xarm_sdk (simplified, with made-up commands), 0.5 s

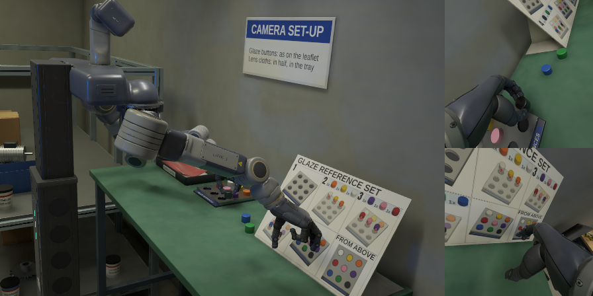R 379 -562 107, 8 0 -100, 82 -57 7, 83, tips 14 -2 124, 23 96 126, 6 95 126, -10 40 66, -22 39 59. L 485 -69 64, 3 -10 -99, -73 67 -9, 26, tips 15 -26 124, 24 -68 125, 6 -66 125, -10 -42 57, -22 -41 53. Base. Camera -327 -1313 627, 51 82 -26, 86 -51 6
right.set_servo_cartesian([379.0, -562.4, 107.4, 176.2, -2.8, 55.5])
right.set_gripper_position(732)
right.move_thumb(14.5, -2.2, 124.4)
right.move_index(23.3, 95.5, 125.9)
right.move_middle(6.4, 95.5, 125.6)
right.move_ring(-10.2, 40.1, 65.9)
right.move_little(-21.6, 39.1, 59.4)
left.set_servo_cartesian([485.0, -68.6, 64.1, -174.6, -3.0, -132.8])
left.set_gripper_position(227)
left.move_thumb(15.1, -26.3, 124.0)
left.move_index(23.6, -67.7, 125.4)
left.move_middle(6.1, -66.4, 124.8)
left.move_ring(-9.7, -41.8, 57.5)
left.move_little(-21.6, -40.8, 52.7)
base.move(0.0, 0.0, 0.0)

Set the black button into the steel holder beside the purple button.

right.set_servo_cartesian([379.0, -562.6, 107.0, 176.2, -2.7, 55.5])
right.set_gripper_position(728)
right.move_thumb(14.6, -2.1, 124.4)
right.move_index(23.7, 94.7, 125.9)
right.move_middle(6.4, 95.2, 125.6)
right.move_ring(-10.2, 40.6, 65.4)
right.move_little(-20.9, 39.3, 59.0)
left.set_servo_cartesian([483.6, -26.2, 52.3, -174.5, -3.0, -134.2])
left.set_gripper_position(95)
left.move_thumb(15.6, -32.0, 122.3)
left.move_index(23.7, -64.5, 124.2)
left.move_middle(6.1, -63.4, 123.9)
left.move_ring(-9.8, -41.2, 57.9)
left.move_little(-21.3, -40.8, 52.7)
base.move(-0.1, 0.0, 0.0)
